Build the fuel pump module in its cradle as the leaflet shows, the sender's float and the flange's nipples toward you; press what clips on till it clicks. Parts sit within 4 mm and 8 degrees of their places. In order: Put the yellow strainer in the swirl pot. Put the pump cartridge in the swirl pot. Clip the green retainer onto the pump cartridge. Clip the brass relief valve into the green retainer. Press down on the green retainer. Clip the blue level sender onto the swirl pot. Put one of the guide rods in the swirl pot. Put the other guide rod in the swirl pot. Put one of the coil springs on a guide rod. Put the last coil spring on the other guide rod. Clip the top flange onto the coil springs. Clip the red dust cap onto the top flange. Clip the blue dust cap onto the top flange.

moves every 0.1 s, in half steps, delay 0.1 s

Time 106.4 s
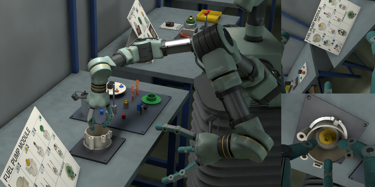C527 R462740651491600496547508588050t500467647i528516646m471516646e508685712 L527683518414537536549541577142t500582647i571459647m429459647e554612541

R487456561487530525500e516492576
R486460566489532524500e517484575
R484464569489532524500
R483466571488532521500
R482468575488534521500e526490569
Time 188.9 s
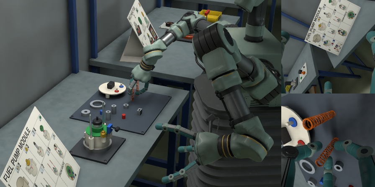C527 R497753749463591518541533415025t500480646i518510646m482510646e566678786 L527683519414537535549541577142t500582647i571459647m429459647e554612541

Rt500504500i496498500m504498500
Rt500504500i496498500m504498500
Rt500504500i496498500m504498500
Rt500504500i496498500m504497500
Rt500501499i497498499m502498499
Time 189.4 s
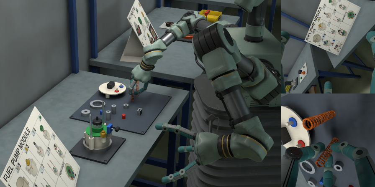C527 R497753749463591518541533415014t500485647i512507647m487508647e566678786 L527683519414537535549541577142t500582647i571459647m429459647e554612541

Rt500505497i493496495m507496495
Rt500509495i488493492m512493492
Rt500510495i487493492m513493492
hold
R501488498i488495493
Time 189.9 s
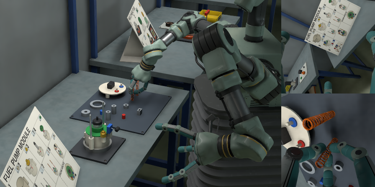C527 R497753749464591518541533415010t500487646i511505646m488507645e566678786 L527683519414537535549541577142t500582647i571459647m429459647e554612541

R500478500
R500464500
R502456501e502478504
R503456499e502478504
R503462499e502488501
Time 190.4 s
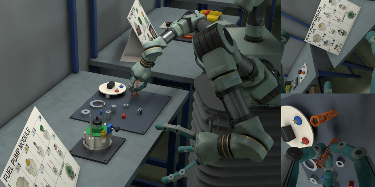C527 R497748749464591518541533415010t500487646i511505645m489507645e567676786 L527683519414537535549541577142t500582647i571459647m429459647e554612541

Re502498501
R502490501
Ri487496494m511492494
hold
hold
